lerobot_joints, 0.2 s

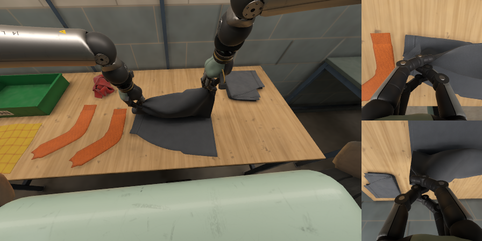R joints 135 34 -117 119 -71 16 81, 513 -169 275, 26 -3 -97, 0 100 -3, 0, tips 0 8 140, 23 -13 139, 0 20 152, -23 -14 139. L joints 115 37 -115 115 -69 -1 -109, 542 169 158, 26 -1 -97, -9 -100 -2, 0, tips 0 -6 141, 23 14 139, 0 -19 152, -23 14 138. Torso joints 707. Base. Head -5 57. Camera 125 -6 621, 54 -5 -84, -9 -100 0
{"right_j1.pos": 134.8, "right_j2.pos": 34.5, "right_j3.pos": -117.5, "right_j4.pos": 119.1, "right_j5.pos": -71.4, "right_j6.pos": 16.3, "right_j7.pos": 81.1, "right_grip.pos": 0, "right_thumb_x.pos": 0.0, "right_thumb_y.pos": 7.6, "right_thumb_z.pos": 140.2, "right_index_x.pos": 23.0, "right_index_y.pos": -12.7, "right_index_z.pos": 138.6, "right_middle_x.pos": 0.0, "right_middle_y.pos": 19.6, "right_middle_z.pos": 151.8, "right_ring_x.pos": -23.0, "right_ring_y.pos": -13.5, "right_ring_z.pos": 139.0, "left_j1.pos": 114.6, "left_j2.pos": 36.5, "left_j3.pos": -115.1, "left_j4.pos": 114.8, "left_j5.pos": -68.7, "left_j6.pos": -1.2, "left_j7.pos": -108.9, "left_grip.pos": 0, "left_thumb_x.pos": 0.0, "left_thumb_y.pos": -6.4, "left_thumb_z.pos": 141.5, "left_index_x.pos": 23.0, "left_index_y.pos": 14.3, "left_index_z.pos": 138.7, "left_middle_x.pos": 0.0, "left_middle_y.pos": -19.2, "left_middle_z.pos": 152.4, "left_ring_x.pos": -23.0, "left_ring_y.pos": 14.4, "left_ring_z.pos": 138.3, "t1.pos": 707.5, "forward.pos": 0.0, "left.pos": 0.0, "turn_left.pos": 0.0, "pan.pos": -5.0, "tilt.pos": 57.0}

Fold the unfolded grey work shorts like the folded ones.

{"right_j1.pos": 134.6, "right_j2.pos": 34.3, "right_j3.pos": -117.6, "right_j4.pos": 118.2, "right_j5.pos": -71.4, "right_j6.pos": 16.3, "right_j7.pos": 80.4, "right_grip.pos": 0, "right_thumb_x.pos": 0.0, "right_thumb_y.pos": 25.2, "right_thumb_z.pos": 126.2, "right_index_x.pos": 23.0, "right_index_y.pos": -12.4, "right_index_z.pos": 138.9, "right_middle_x.pos": 0.0, "right_middle_y.pos": -15.9, "right_middle_z.pos": 136.7, "right_ring_x.pos": -23.0, "right_ring_y.pos": -13.7, "right_ring_z.pos": 139.0, "left_j1.pos": 114.4, "left_j2.pos": 36.2, "left_j3.pos": -115.0, "left_j4.pos": 113.7, "left_j5.pos": -68.6, "left_j6.pos": -0.9, "left_j7.pos": -109.6, "left_grip.pos": 0, "left_thumb_x.pos": 0.0, "left_thumb_y.pos": -24.8, "left_thumb_z.pos": 125.9, "left_index_x.pos": 23.0, "left_index_y.pos": 13.8, "left_index_z.pos": 138.8, "left_middle_x.pos": 0.0, "left_middle_y.pos": 17.7, "left_middle_z.pos": 136.4, "left_ring_x.pos": -23.0, "left_ring_y.pos": 14.7, "left_ring_z.pos": 138.1, "t1.pos": 707.5, "forward.pos": -3.9, "left.pos": 0.0, "turn_left.pos": 0.0, "pan.pos": -4.9, "tilt.pos": 56.9}
